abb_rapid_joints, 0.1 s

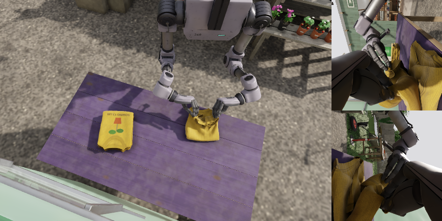R joints -6 -1 132 64 -82 -101, 429 -66 95, 70 45 -56, -32 89 32, 0, tips 14 40 125, 21 53 126, 5 55 128, -11 47 122, -28 48 109. L joints -5 -5 131 61 -85 -103, 433 55 94, 70 -45 -55, 32 89 -31, 0, tips 14 -38 126, 21 -52 126, 5 -51 128, -11 -47 122, -28 -48 109. Torso joints 391. Base. Camera 885 -218 1138, -41 0 -91, -3 100 1
T_ROB_R: MoveAbsJ [-5.7,-1.0,132.4,64.0,-82.5,-101.5], vmax, fine, tool0;
T_ROB_R: g_MoveTo 0.0;
T_ROB_R: Set_thumb [14.0,39.8,124.8];
T_ROB_R: Set_index [20.9,53.1,126.3];
T_ROB_R: Set_middle [5.0,54.9,127.5];
T_ROB_R: Set_ring [-10.7,46.7,121.9];
T_ROB_R: Set_little [-28.3,48.1,108.8];
T_ROB_L: MoveAbsJ [-5.0,-4.8,131.4,61.3,-84.5,-103.3], vmax, fine, tool0;
T_ROB_L: g_MoveTo 0.0;
T_ROB_L: Set_thumb [13.8,-38.3,125.6];
T_ROB_L: Set_index [20.8,-52.1,126.2];
T_ROB_L: Set_middle [5.0,-51.5,127.9];
T_ROB_L: Set_ring [-10.7,-47.1,122.0];
T_ROB_L: Set_little [-28.3,-48.3,109.4];
Set_torso [390.6];
Set_base [0.0,0.0,0.0];

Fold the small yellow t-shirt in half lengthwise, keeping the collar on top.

T_ROB_R: MoveAbsJ [-8.6,-1.9,133.0,63.2,-80.6,-107.4], vmax, fine, tool0;
T_ROB_R: g_MoveTo 0.3;
T_ROB_R: Set_thumb [21.1,81.5,100.5];
T_ROB_R: Set_index [18.8,27.1,113.0];
T_ROB_R: Set_middle [5.0,38.8,119.3];
T_ROB_R: Set_ring [-11.0,47.0,121.8];
T_ROB_R: Set_little [-28.7,48.0,108.8];
T_ROB_L: MoveAbsJ [-7.7,-5.7,132.1,60.5,-82.9,-108.7], vmax, fine, tool0;
T_ROB_L: Set_thumb [17.6,-62.4,116.4];
T_ROB_L: Set_index [19.8,-39.0,121.0];
T_ROB_L: Set_middle [5.0,-40.6,122.6];
T_ROB_L: Set_ring [-10.3,-47.1,122.0];
T_ROB_L: Set_little [-28.5,-48.9,109.4];
Set_base [0.0,0.1,0.0];
